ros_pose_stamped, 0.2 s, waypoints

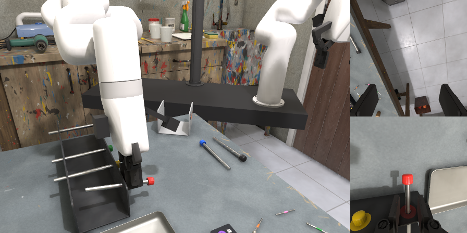R 740 -11 73, 21 12 -97, 76 60 24, 28. L 449 406 247, 0 0 -100, -40 92 0, 89. Camera 1121 154 389, -88 -18 -43, -21 98 1
right_pose: {position: {x: 0.7399, y: -0.0106, z: 0.0733}, orientation: {x: 0.435, y: 0.892, z: 0.103, w: 0.067}}
right_gripper: {position: 0.0279}
left_pose: {position: {x: 0.4490, y: 0.4064, z: 0.2467}, orientation: {x: 0.205, y: -0.979, z: 0.001, w: 0.000}}
left_gripper: {position: 0.0890}

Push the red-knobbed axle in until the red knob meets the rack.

right_pose: {position: {x: 0.7190, y: 0.0175, z: 0.0613}, orientation: {x: 0.430, y: 0.888, z: 0.068, w: 0.147}}
right_gripper: {position: 0.0270}
left_pose: {position: {x: 0.4490, y: 0.4060, z: 0.2467}, orientation: {x: 0.202, y: -0.979, z: 0.000, w: -0.001}}
